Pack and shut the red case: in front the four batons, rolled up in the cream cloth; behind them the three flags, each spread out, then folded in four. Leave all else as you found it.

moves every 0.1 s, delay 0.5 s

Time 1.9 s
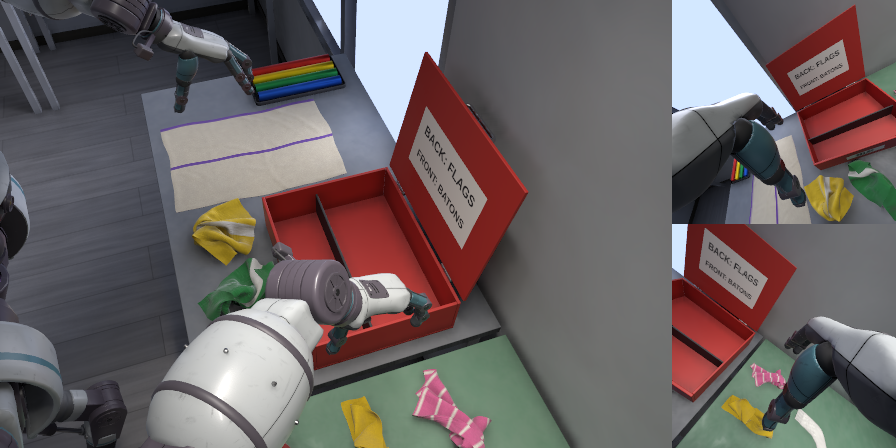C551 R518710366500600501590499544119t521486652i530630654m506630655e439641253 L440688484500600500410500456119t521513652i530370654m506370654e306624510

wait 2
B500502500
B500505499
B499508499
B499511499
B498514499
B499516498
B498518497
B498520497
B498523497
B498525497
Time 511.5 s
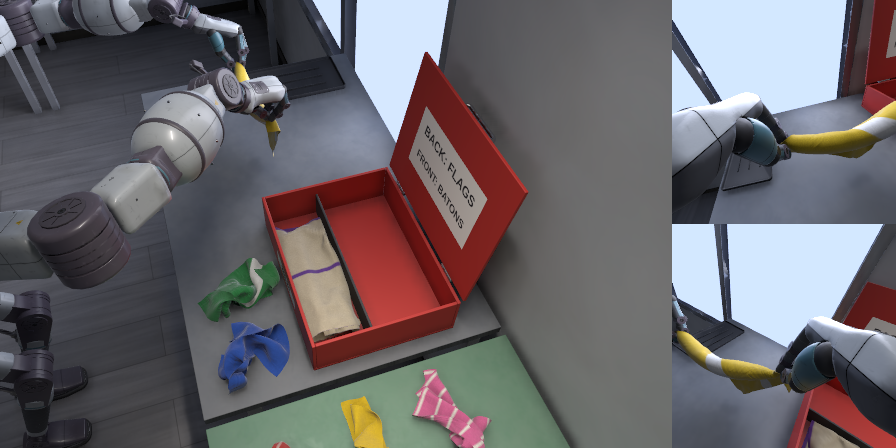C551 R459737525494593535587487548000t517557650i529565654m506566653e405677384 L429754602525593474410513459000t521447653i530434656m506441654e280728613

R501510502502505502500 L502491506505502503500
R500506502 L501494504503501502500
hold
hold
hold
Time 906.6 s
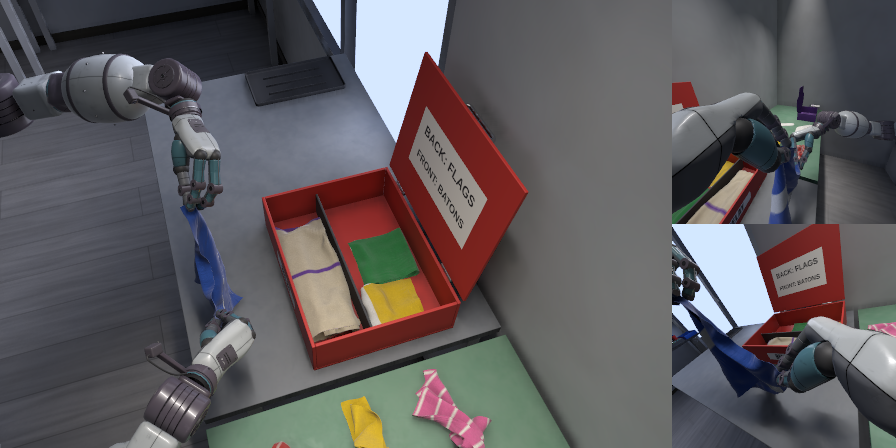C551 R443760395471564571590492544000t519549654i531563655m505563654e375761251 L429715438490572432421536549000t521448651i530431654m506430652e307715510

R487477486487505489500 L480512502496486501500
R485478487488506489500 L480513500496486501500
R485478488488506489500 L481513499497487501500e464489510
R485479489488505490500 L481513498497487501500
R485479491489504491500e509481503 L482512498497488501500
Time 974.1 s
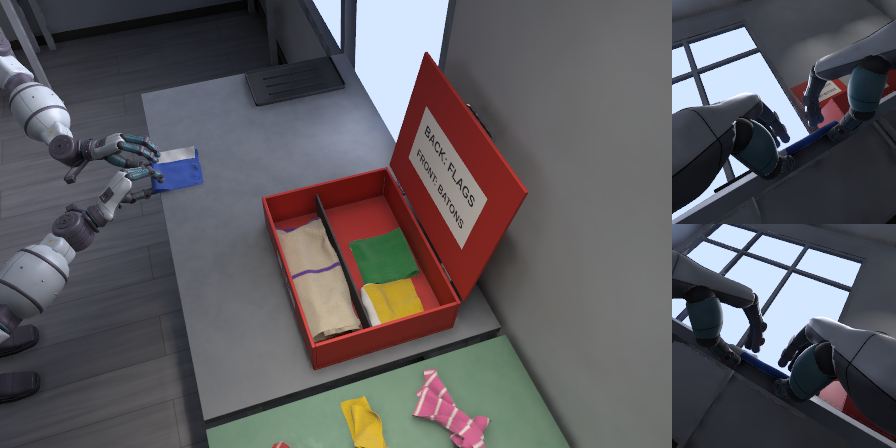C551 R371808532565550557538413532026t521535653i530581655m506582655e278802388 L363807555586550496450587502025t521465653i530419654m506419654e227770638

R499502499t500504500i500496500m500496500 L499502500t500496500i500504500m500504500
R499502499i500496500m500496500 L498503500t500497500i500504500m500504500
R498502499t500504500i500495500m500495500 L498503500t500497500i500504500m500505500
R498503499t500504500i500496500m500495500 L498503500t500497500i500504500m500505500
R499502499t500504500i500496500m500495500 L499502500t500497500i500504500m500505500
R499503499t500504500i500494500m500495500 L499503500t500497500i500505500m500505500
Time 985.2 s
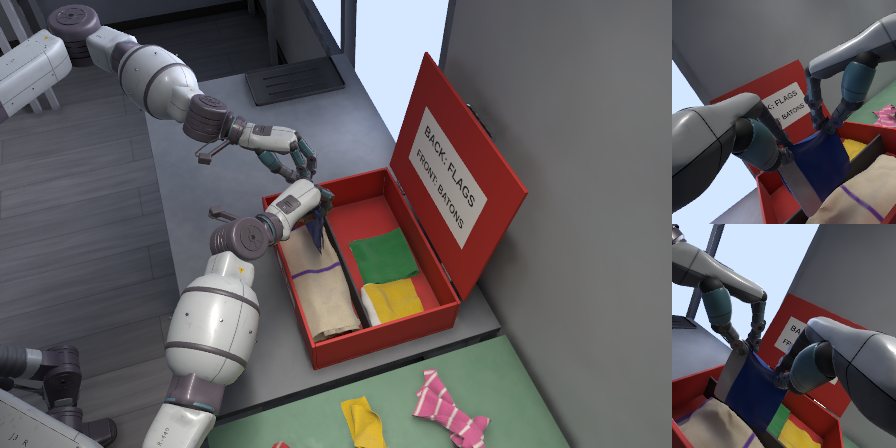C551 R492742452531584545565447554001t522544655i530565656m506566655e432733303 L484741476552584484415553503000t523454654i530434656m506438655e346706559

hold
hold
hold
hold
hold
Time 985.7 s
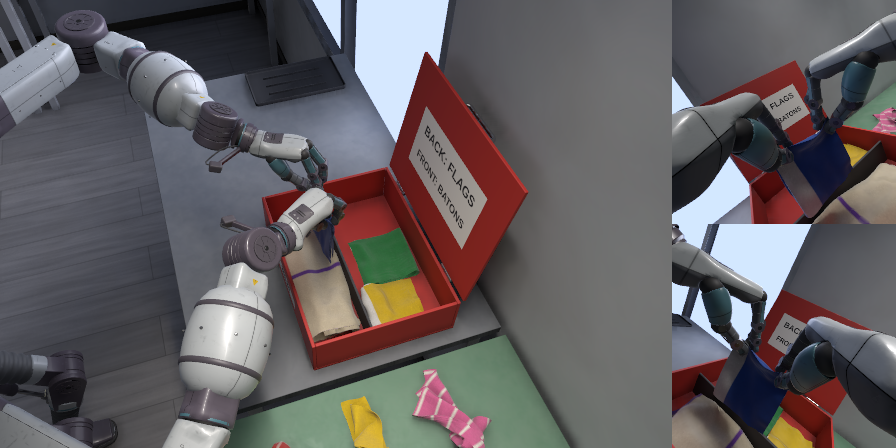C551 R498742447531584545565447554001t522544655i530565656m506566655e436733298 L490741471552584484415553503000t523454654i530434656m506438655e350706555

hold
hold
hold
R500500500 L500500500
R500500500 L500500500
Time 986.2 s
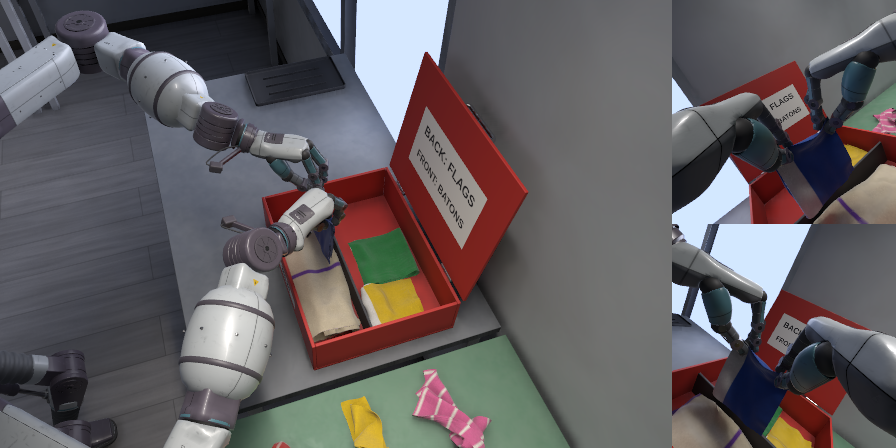C551 R497742447531584545565447554001t522544655i530565656m506566655e436733298 L489741471552584484415553503000t523455654i530434656m506438655e350706555

hold
hold
hold
hold
hold
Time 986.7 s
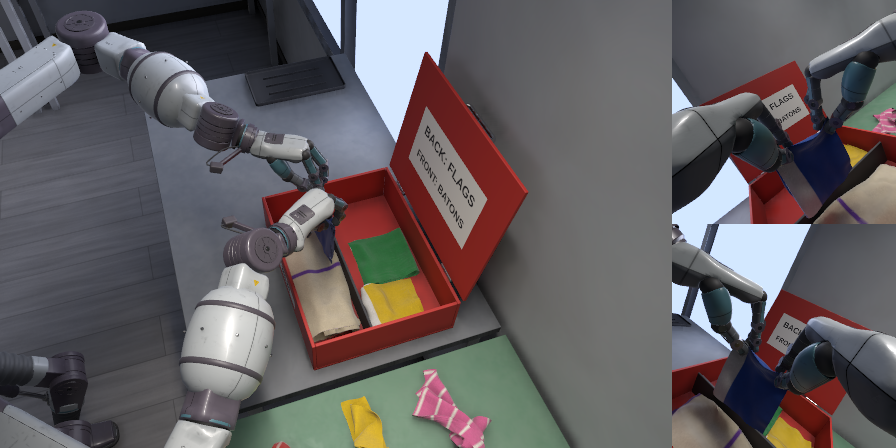C551 R497742447531584545565447554001t522544655i530565656m506566655e436733298 L489740471552584484415553503000t523454654i530434656m506438655e351706555

hold
hold
hold
hold
hold
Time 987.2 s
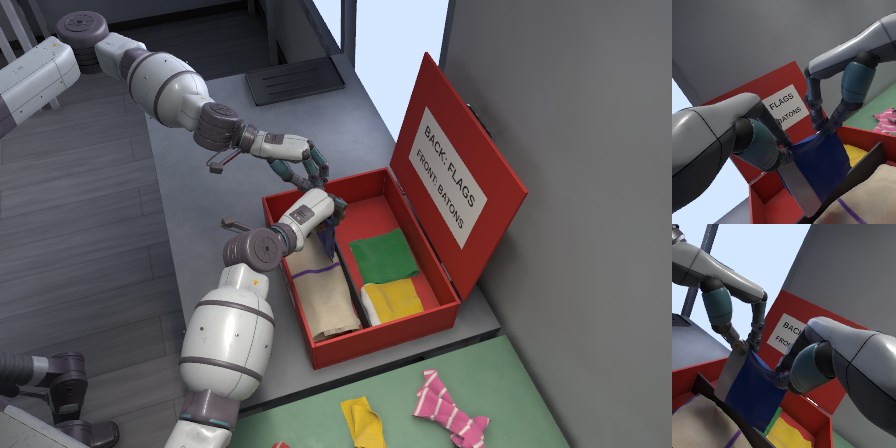C551 R498742447531584545565447554001t522544655i530565656m506566655e436733298 L489741471552584484415553503000t523454654i530434656m506438655e350706555

hold
hold
hold
hold
hold
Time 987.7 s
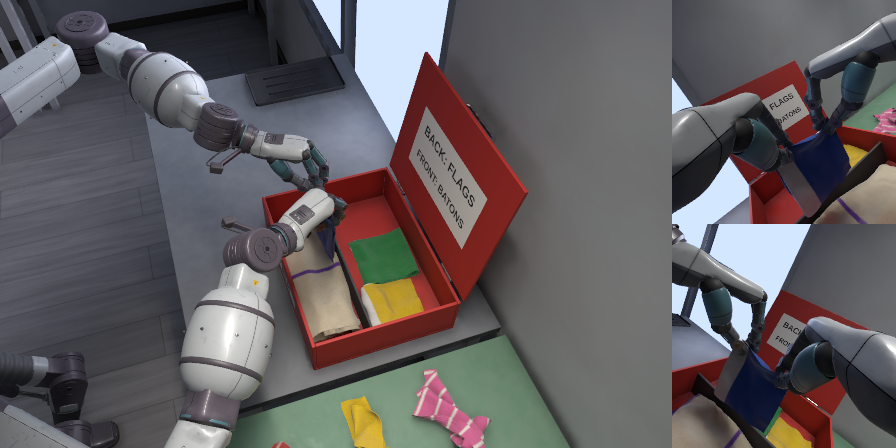C551 R498742447531584545565447554001t522544655i530565656m506566655e436733298 L489741471552584484415553503000t523454654i530434656m506438655e351706555

hold
hold
hold
R511500503 L510500504500500499500
R522500506501500499500 L521499507500500498500
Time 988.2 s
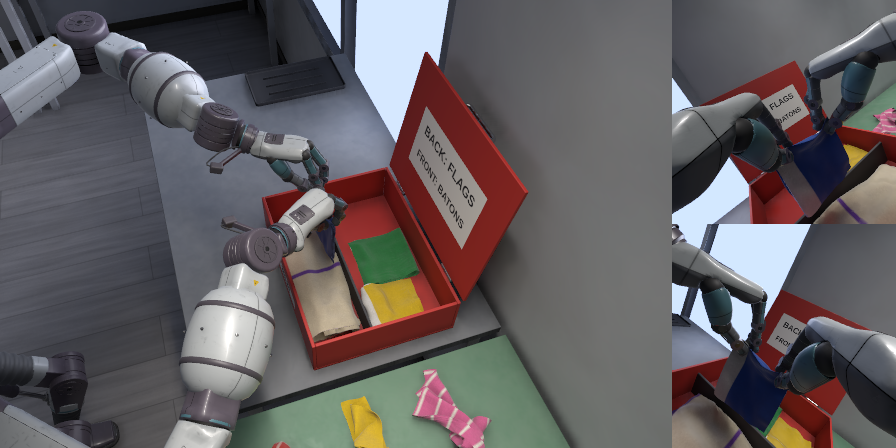C551 R498742447531584545565447554001t522544655i530565656m506566655e436733298 L489741471552584484415553503000t523454654i530434656m506438655e351706555

R529501508501500498500 L529500509500500498500
R530502507502500498500 L530502508500501498500e516501491
R529501507502500498500 L528501508500500498500e514501492
R528501507502500498500 L527500508500500497500e515502491
R528501508501500498500 L527501508500500497500
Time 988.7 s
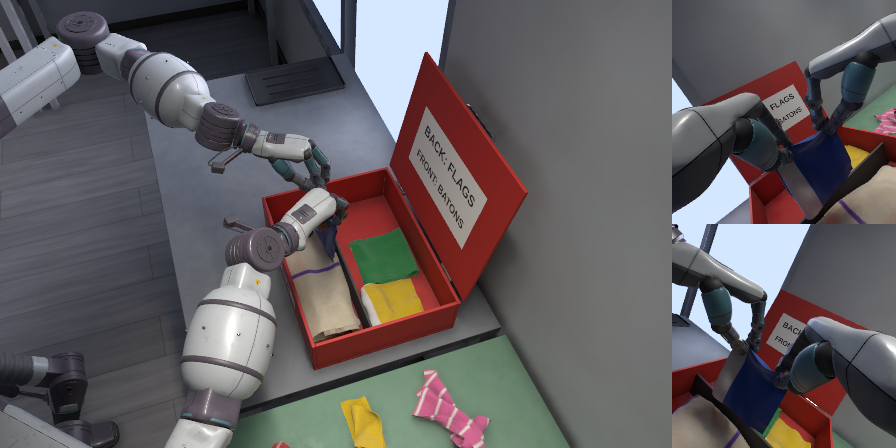C551 R501741448532583545565446554001t522544655i530565656m506566655e437733300 L493740472553583484416554502000t523454654i530434656m506438655e352707554

R528503508501500498500 L528503508500500497500
R529504508501500497500e505499514 L528504508500500497500
R529505507502501497500e505500514 L528505508500500497500
R528505507 L527506508
R527508507502500498500 L527507508500500498500
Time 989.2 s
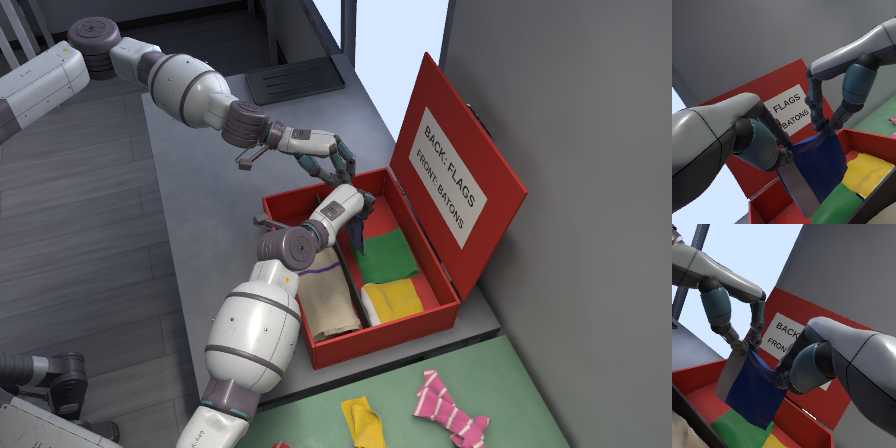C551 R515742452534581547563443553001t522544655i530565656m506566655e440733307 L507741476556581484418557503000t523454654i530434656m506438655e360708549

R527508508 L527507507500500497500
R527511507502500498500 L526510508500500497500e514511488
R526512507 L526512507500500497500e515511487
R524514507501501497500 L525513507500500497500e516512486
R523516506501501497500 L523517506500500497500
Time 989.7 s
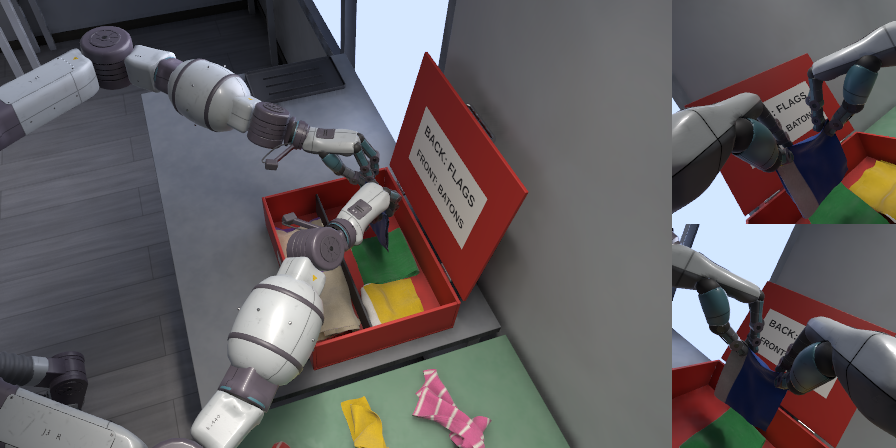C551 R529745456536579549561440551001t522544655i530565656m506566655e443733314 L521743480559579484420560503000t523454654i530434656m506438655e367711544

R521519506502500498500 L521517506500500497500
R519522504502500498500 L518522506500500497500
R515525504 L515524504
R510527502501501498500 L510527503500500498500
R506525502502500498500 L506525502500499497500
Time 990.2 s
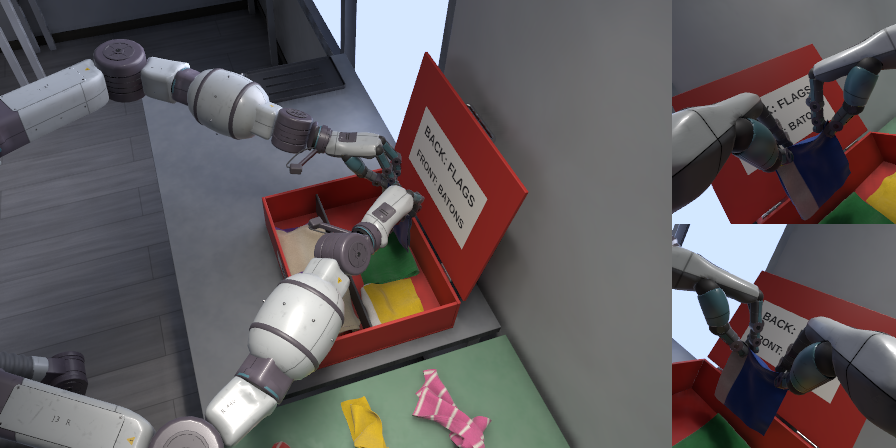C551 R542751460539577551559437550001t522544655i530565656m506566655e444735323 L534749484562576484423564503000t523455654i530434656m506438655e375716537

R502518501 L502518501
R502506500 L501507501
hold
hold
hold
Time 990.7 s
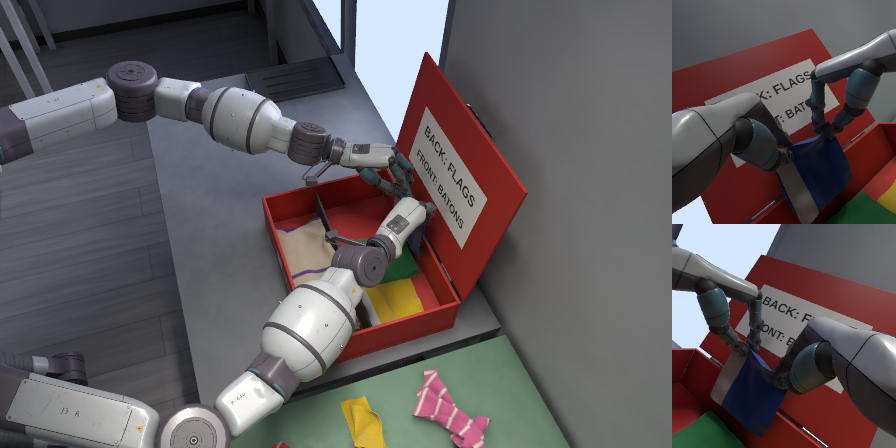C551 R549763462541574553557434548001t522544655i530565656m506566655e443742329 L541761486565574484425566503000t523455654i530434656m506438655e378729532

R500501500 L500501500
hold
hold
hold
hold
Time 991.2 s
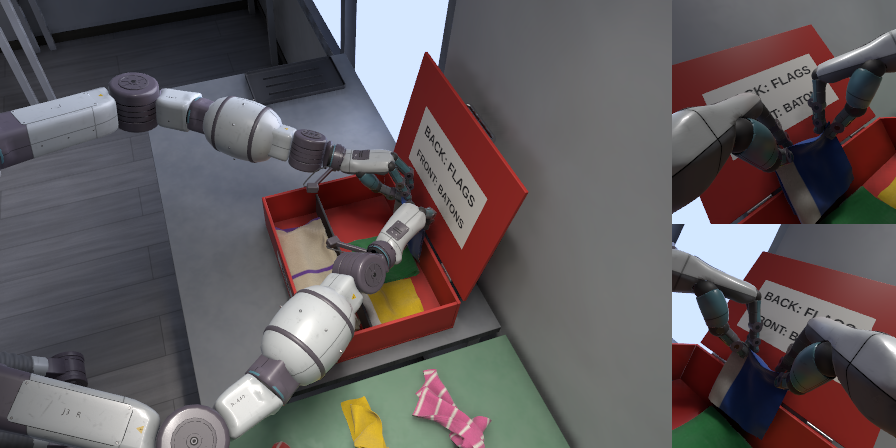C551 R549765462541574553557433548001t522544655i530565656m506566655e443743329 L541762486566573484426567503000t523455654i530434656m506438655e378732531

hold
hold
hold
hold
hold
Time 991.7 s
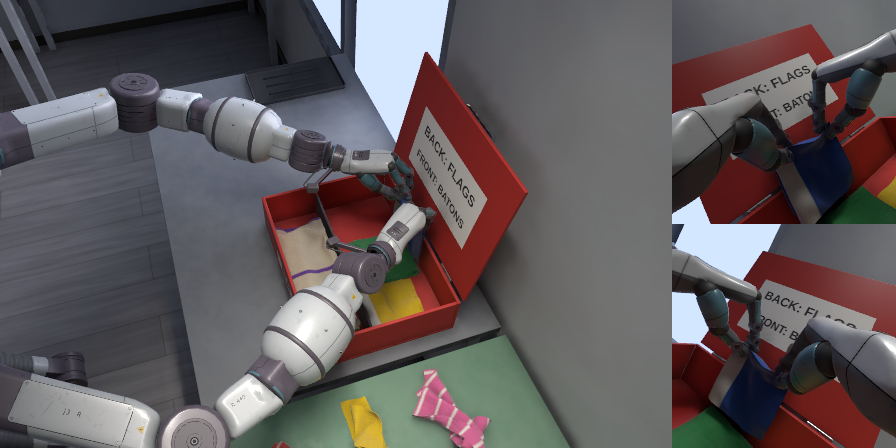C551 R549765462541574553557433548001t522544655i530565656m506566655e443743329 L541763486566573484426567503000t523455654i530434656m506438655e378732531

hold
hold
hold
hold
hold
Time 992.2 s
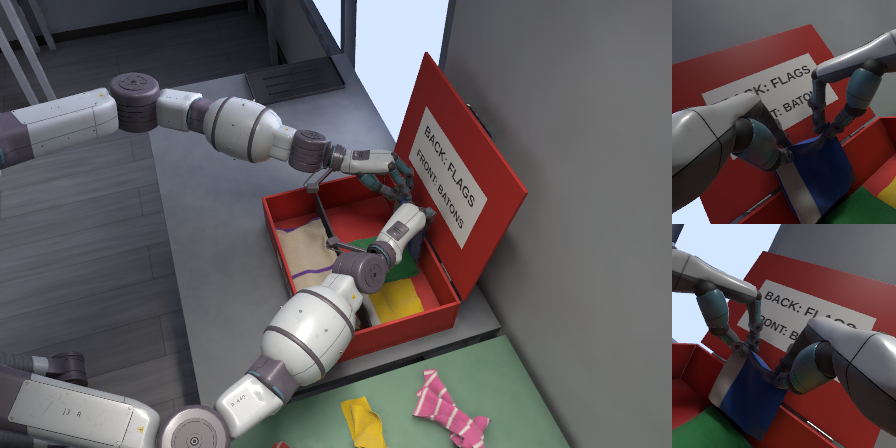C551 R549765462541574553557433548001t522544655i530565656m506566655e443743329 L541763486566573484426567503000t523455654i530434656m506438655e378732531

hold
R499504499 L498504499499501500500
R497508497501499501500 L497508498
R495511497500499502500 L495511498499501502500
R494510497498500503500 L494510497499501504500
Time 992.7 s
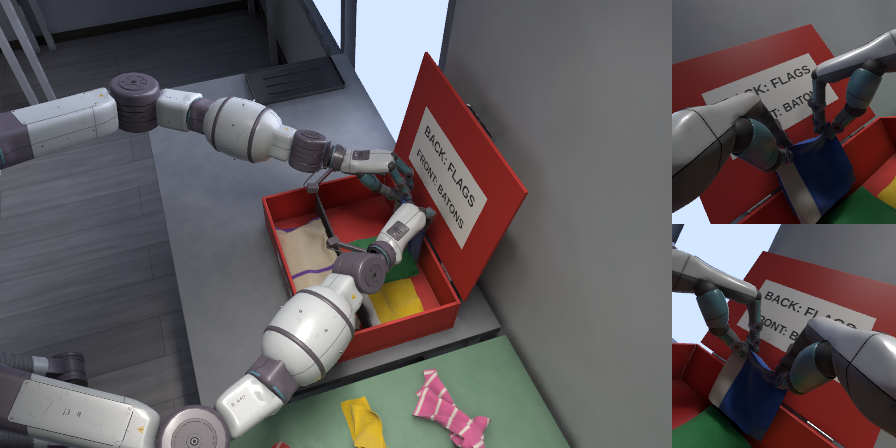C551 R549765462541574553557433548001t522544655i530565656m506566655e443743329 L541763486566573484426567503000t523455654i530434656m506438655e378732531

R492509498496500504500 L493508497500501506500
R491509497495500505500 L491509496500500507500
R489508496494500507500e505479493 L489508496501500508500
R487511496493500508500e506477493 L487511495501500510500e504463504
R485512495493500509500 L486512495501500512500
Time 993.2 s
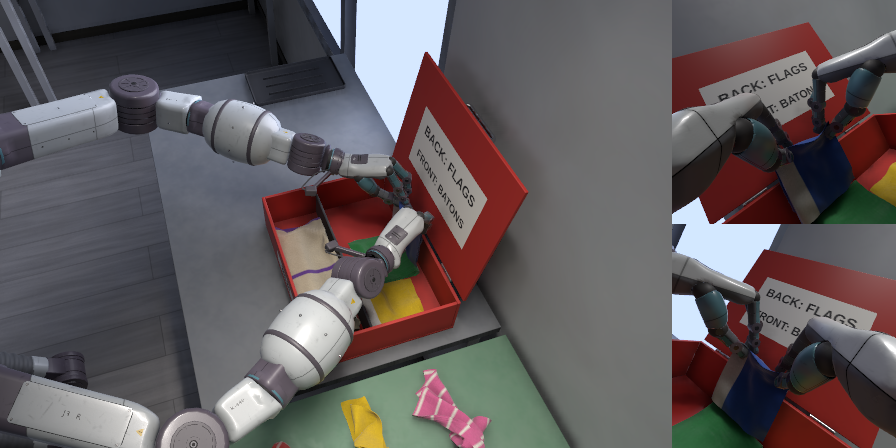C551 R548769461539575553558435549001t522544655i530565656m506566655e443744328 L540766485564575482424565503000t523455654i530435656m506438655e377732532

R483517495492500510500 L484515494500500513500
R482518494491499510500 L482518493500500514500
R482519495490499511500 L481520493501501515500
R482519495490500511500 L483520493501501515500
R485516496492500510500 L486517495501500513500
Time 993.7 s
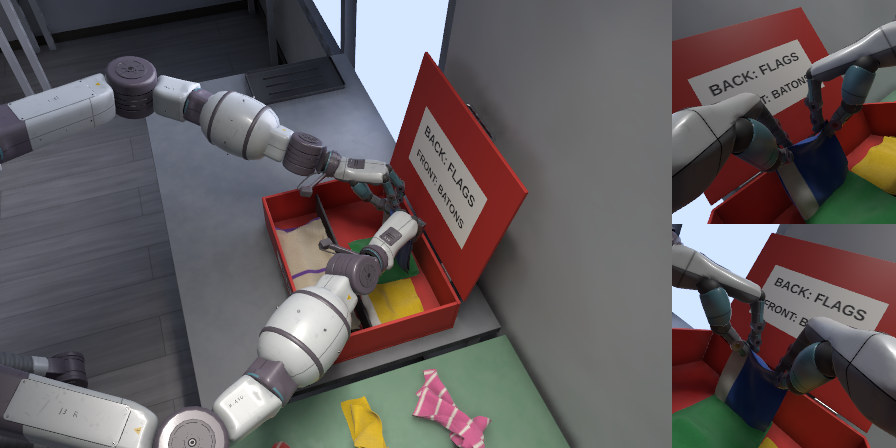C551 R541774459530584545565447554001t522544655i530565656m506566655e444736325 L533772483552583483416554503000t523455654i530434656m506438655e379718533

R491510497495500506500 L491511497500500509500e512469485
R497504498497500503500
hold
hold
L500499501501500500500
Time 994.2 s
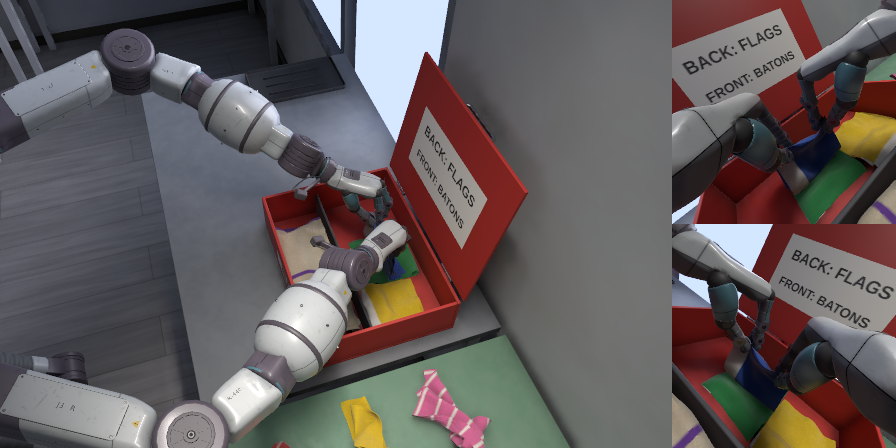C551 R532784456515593533573468560001t522544655i530565656m506566655e446730325 L524782479532593483406533504000t523454654i530434656m506438655e384700529

hold
hold
hold
R503496500502500497500 L502495501500500497500
R507491501504500495500 L505490502500500494500
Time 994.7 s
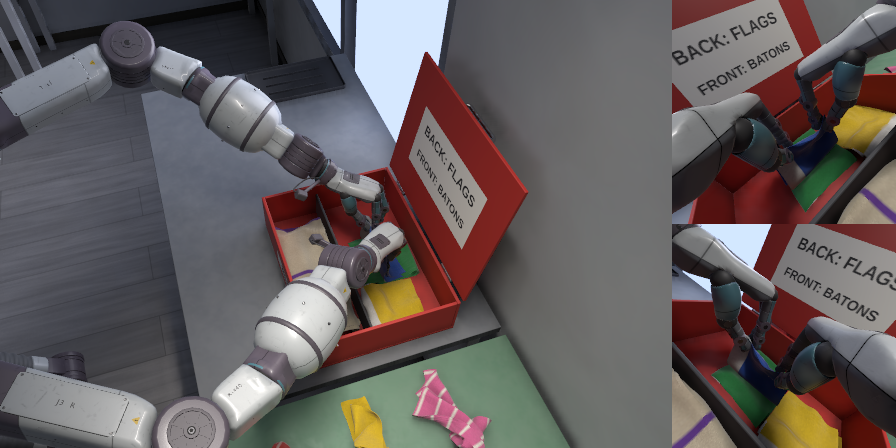C551 R531785455512595530574471561001t522544655i530565656m506566655e446729325 L523783479529594483405530504000t523454654i530434656m506438655e385695527

R510485502506500493500 L509485505499500491500
R513481503507500491500 L512480505499500488500
R515478504509500489500 L514477507499500486500
R516477504510500489500 L516475507500500485500
R517476505510500489500 L517474508500500485500
R518477505509500489500 L518475507499500485500
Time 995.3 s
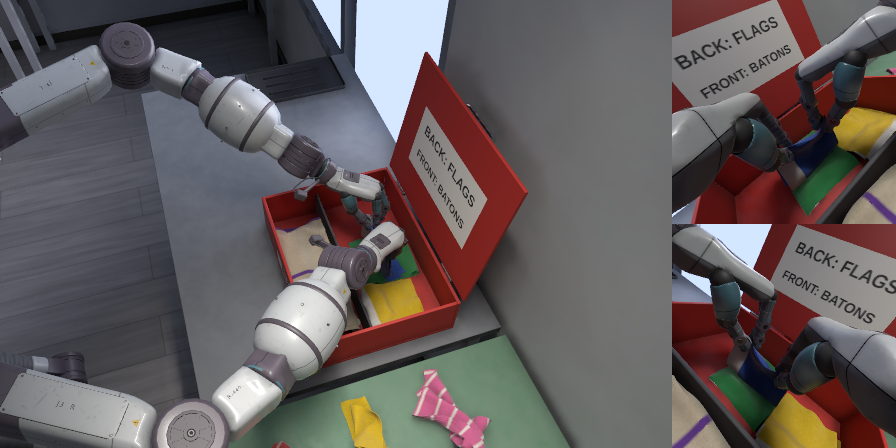C551 R533782456516593533572466560001t522544655i530565656m506566655e446730324 L525781479533593483406534503000t523454654i530434656m506438655e383700530

R518481506508500490500 L518479508499500487500
R518485506507500491500 L517484508499500488500
R516492505506500493500 L516491507499500490500
R514498504504500495500 L513499505499500493500
R510504503 L510503504
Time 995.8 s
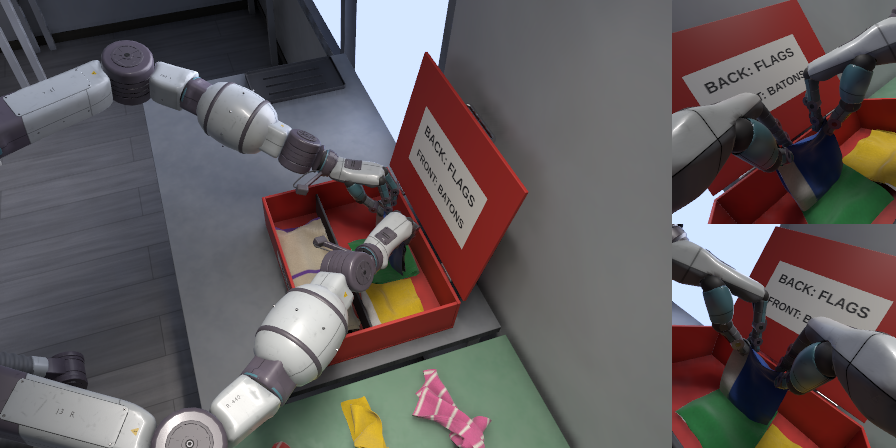C551 R541771458531583546565446554001t522544655i530565656m506566655e444737324 L533769482553583483416554503000t523454654i530434656m506438655e378718534

R507506502 L507505503
L503505502
R501502500 L501502500500500499500
hold
hold
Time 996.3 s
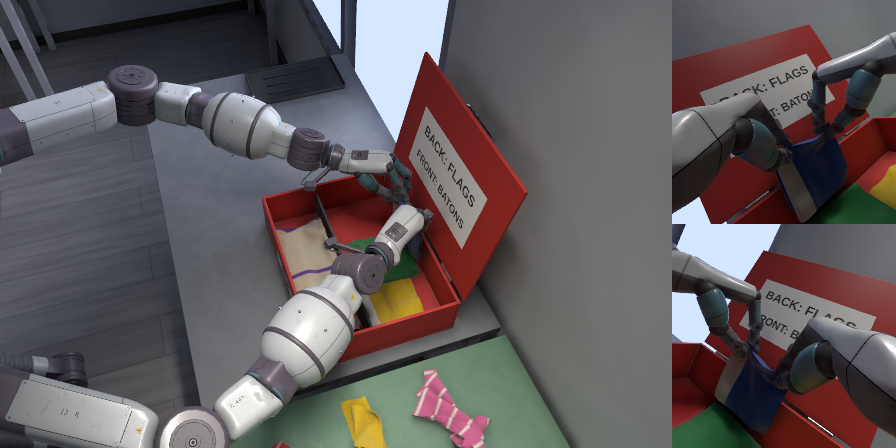C551 R549766461540574554557434548001t522544655i530565656m506566655e444741329 L541763485565574481425566503000t523454654i530435656m506438655e379730531

hold
hold
hold
hold
hold
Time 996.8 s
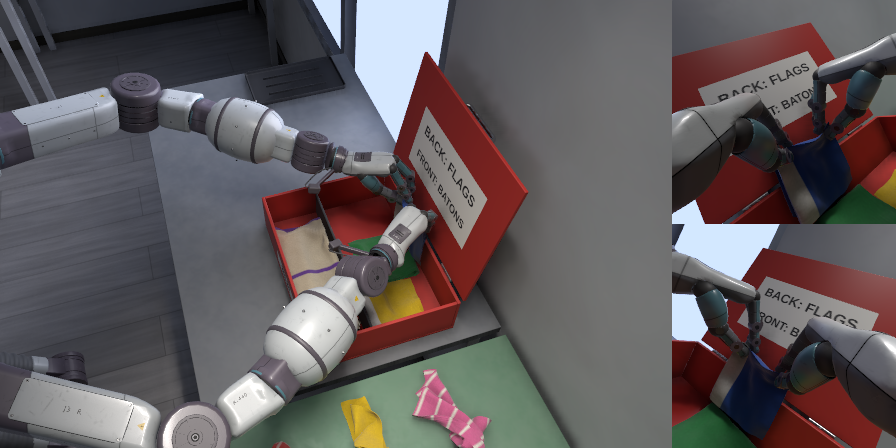C551 R550767462540574554557433548001t522544655i530565656m506566655e443742330 L542765486565573481426567503000t523454654i530434656m506438655e379732530

hold
hold
hold
hold
R500504500 L500504501
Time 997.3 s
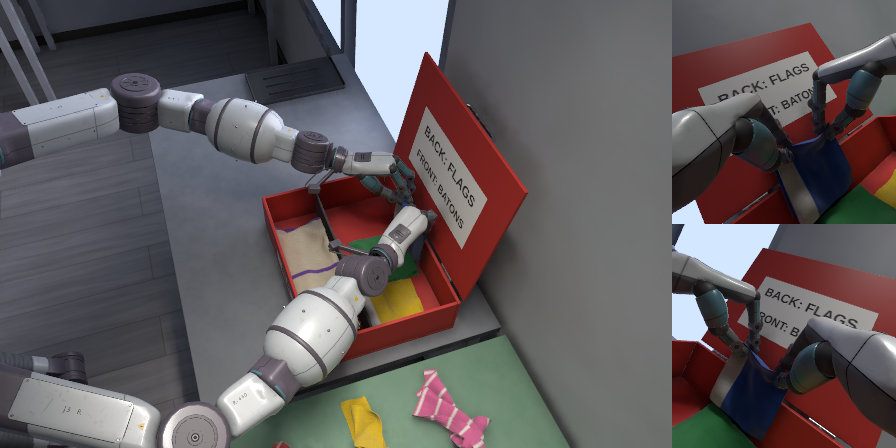C551 R550767462541574554557433548001t522544655i530565656m506566655e443742330 L542765486565573482426567503000t523454654i530434656m506438655e379732530

R500509500 L499509500
R498512500 L498512500500500501500
R497511499499500501500 L497511499500500502500
R494510498497500503500 L495509498500500504500
R492509497496500505500e505484495 L492509496501500506500
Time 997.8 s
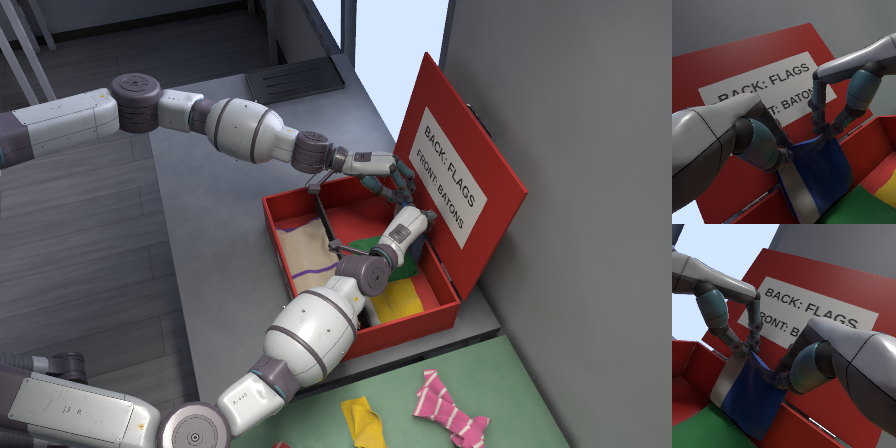C551 R550767462541574554557433548001t522544655i530565656m506566655e443742330 L542765486566573482426567503000t523454654i530434656m506438655e379732530

R489511497495500507500 L490511496501500508500
R488514495494500508500 L487514495501500510500e506464504
R485516495492500509500 L485517494500500513500
R483518495490500511500 L483518494500500515500
R480519495489500513500 L481520493501500517500
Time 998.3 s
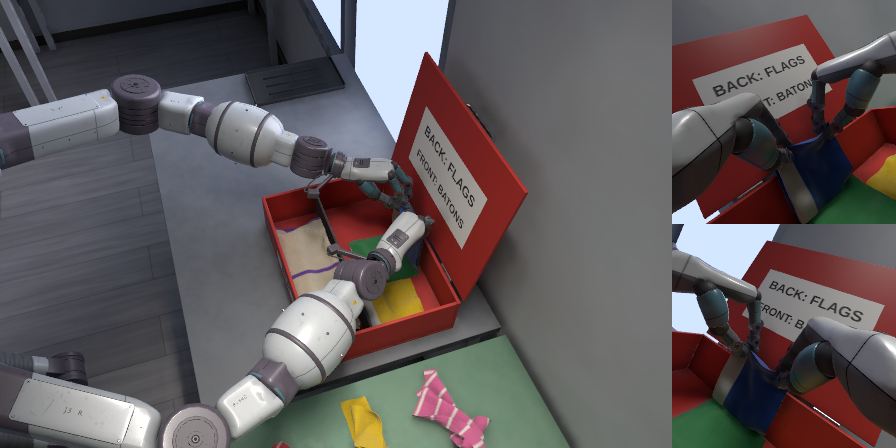C551 R548773461538577552560437550001t522544655i530565656m506566655e443742329 L540771485562576482423563503000t523454654i530435656m506438655e379731530

R480520494489499513500 L481521492501500518500
R481520494489499513500 L482520492501500517500
R484518494490500512500 L484518495501500516500
R490511497493500508500 L489510498501500511500
hold
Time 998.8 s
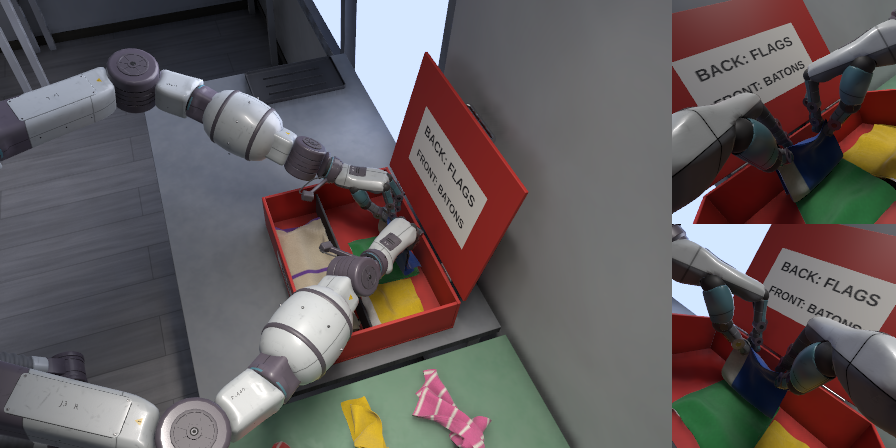C551 R540782458524588540569455557001t522544655i530565656m506566655e446731327 L532780482544588482411545503000t523454654i530434656m506438655e382711531

hold
hold
hold
hold
R495505497497500503500 L495507496501501504500e504494493
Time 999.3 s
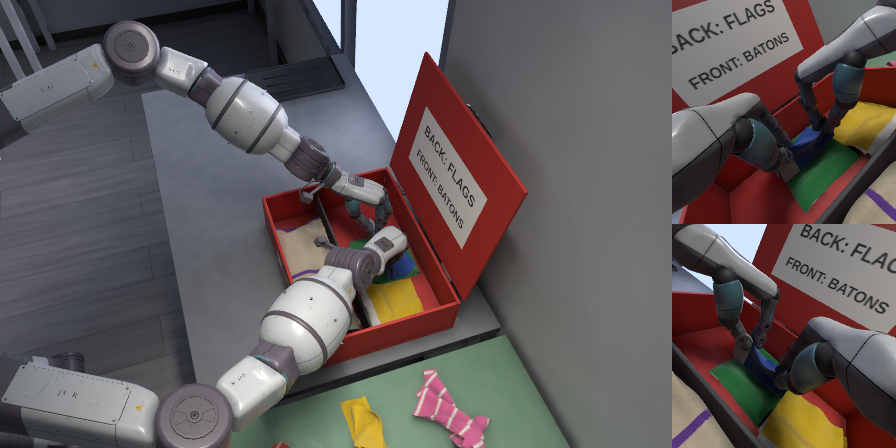C551 R532789456509595529574474562001t522544655i530565656m506566655e447725329 L525787480525595483404526503000t523454654i530434656m506438654e390689520

R490511496495500506500e500498501 L489513495501500508500e508487485
R487515495493500507500e502495505 L486516494501500510500
R488515495493500508500 L487515494501500511500
R488514496492500508500 L486516494500501512500e496520510
R488515496492500508500 L486516495500501512500e494529515
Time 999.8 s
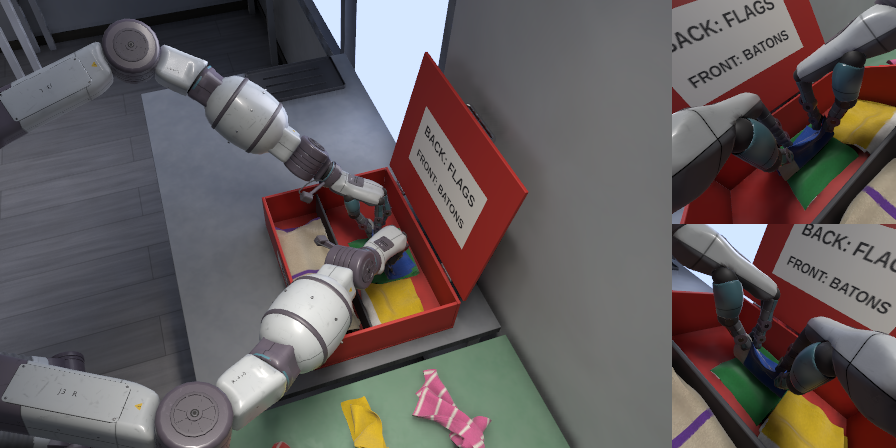C551 R532790456508596527574476562001t522544655i530565656m506566655e448725329 L524788479524596483403524503000t523454654i530434656m506438654e391687518

R490511497493500507500 L488513497500500510500e496526512
R492508497495500506500 L491509497501500508500e498520507
R495505497496500504500 L494505497500500505500e499512504
hold
L498501501500500501500
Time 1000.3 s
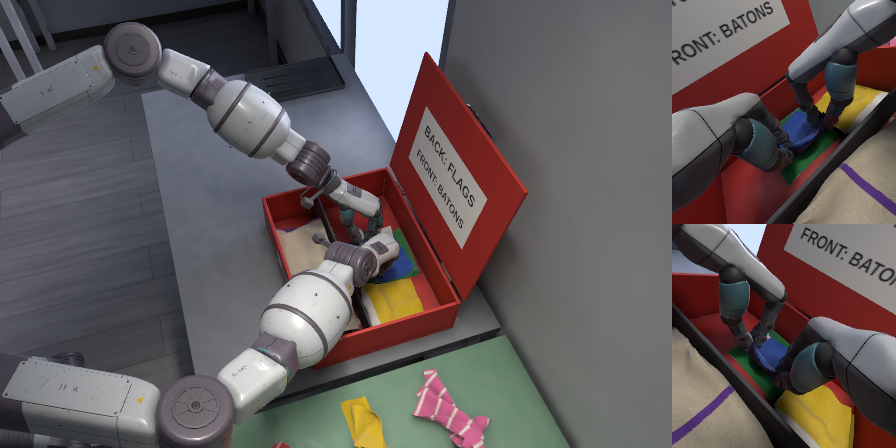C551 R524797453495599516577494564001t522544655i530565656m506566655e448723332 L517796477506599484400506504000t523454654i530434656m506438654e392690517

R501500499500500500500
L500500501
hold
R503500499t500515496i500490497m500496498 L501500500i499510497m500503499
R503500500t500510497i500495498m500499498 L501500500t499493498i499506498m500499499e499508503
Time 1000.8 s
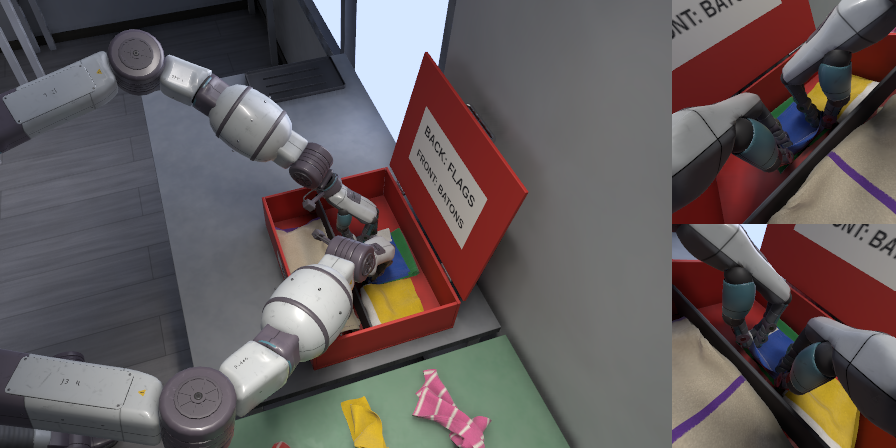C551 R521799452489599511577502564001t522544655i530565656m506566655e449723334 L514798476498599484400499503000t523454654i530434656m506438654e392695519

R503499501t499507498i500500499m500500499 L502500500t498496499i499501498m500496499
R503499501t499502498i500508500m500504499 L503501501t498502500i500492500m500491500
R503500501t499506498i500506500m500500499 L503500500t498498499i500499498m500495500
R503500502t499502499i500509499m500503500 L503500499t499502500i500496499m500494501
R502498502499500501500t499497499i500508497m500507500 L503499499500500501500t500505500i500495499m500494500
R500496501497500503500t499494499i500508497m500509500 L501497500500500505500
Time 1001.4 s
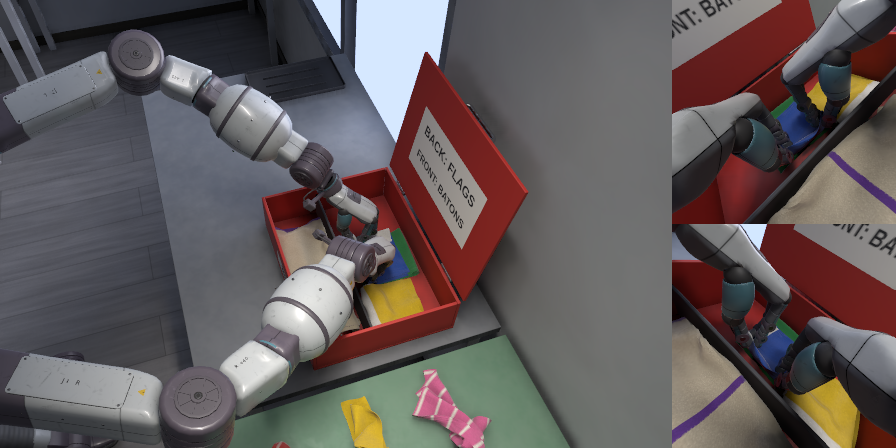C551 R522799452488599511577502564001t522544655i530564655m506566655e449723335 L514798476498599484400498503000t523454654i530433656m506437654e391696520

R499493500495500506500t500494500i500502500m500505500 L498493500500500508500i500497500
R496490500494500507500m500501500 L496489498500500510500
R495487498494500507500i500497501m500499500 L494487498501500510500
R494485497495500506500 L494484497501501508500
R494482497496500504500i500499500 L494481498500501505500
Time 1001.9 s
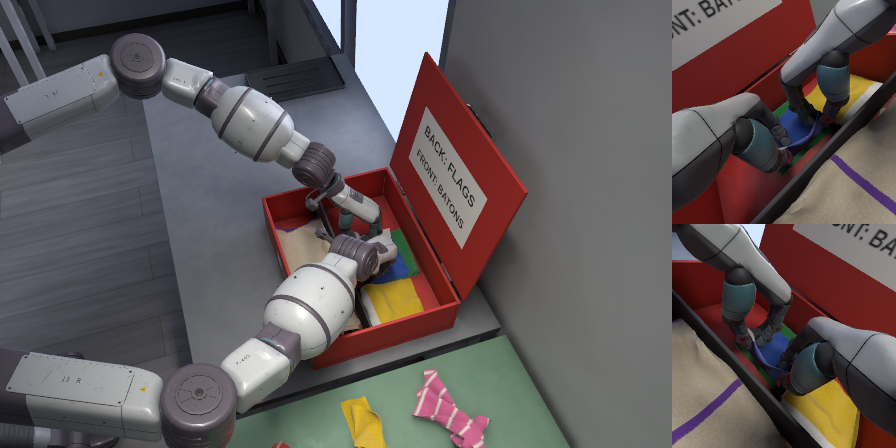C551 R523799453488599510577503564009t521545653i530575653m506573654e449723337 L516798476497599484400497503010t521457653i530426654m506426654e392698519

R495478498 L494478499e497486503
R496474497 L494475500500500500500e494480505
R496470497502500498500 L495470501500500497500e491476508
R497465496505500495500e500483479 L496466500500500493500
R498462496507500492500e498482472 L496462502500500490500
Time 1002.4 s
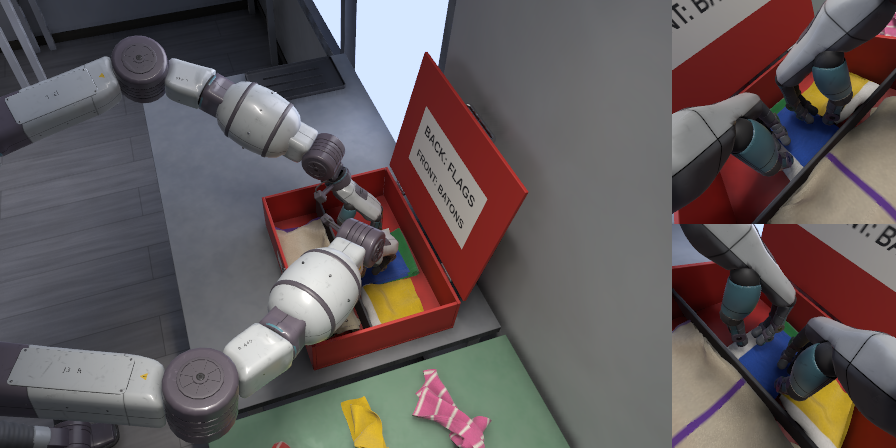C551 R520793452477597501576517563015t521540653i530575654m506576654e450718341 L513792475482597485402482504014t521459653i530425654m506425654e394696517

R498465497506500493500 L497465501500500490500
R498480498504500496500 L498479502
hold
L501503501499500500500
hold
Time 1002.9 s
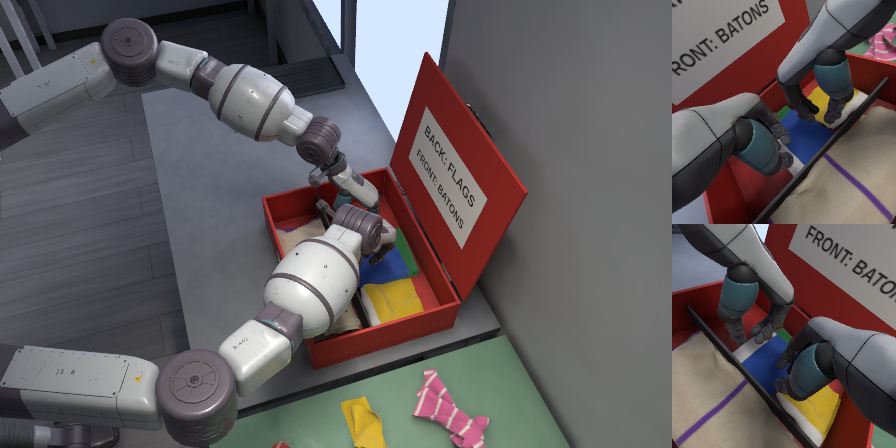C551 R519779451481598504576512563015t521540653i530575654m506576654e450710333 L510778475487598485401488504014t521459653i530425654m506425654e388684522

L500500500
hold
hold
hold
R500501499
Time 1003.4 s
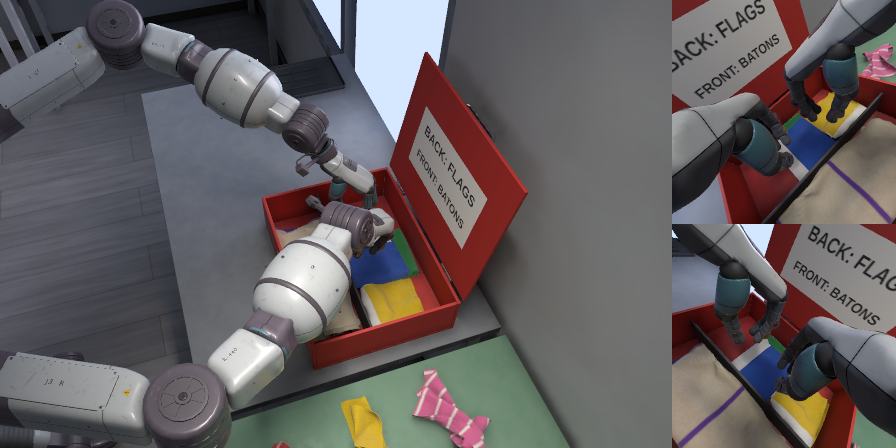C551 R519772450486599509577505564015t521540653i530575654m506576654e449709329 L510771476495599485400495504014t521459653i530425654m506425654e385681524

L500500500
hold
R500499500
hold
R500499500t500498500i500502500m500502500 L500500500t500501500i500499500m500499500
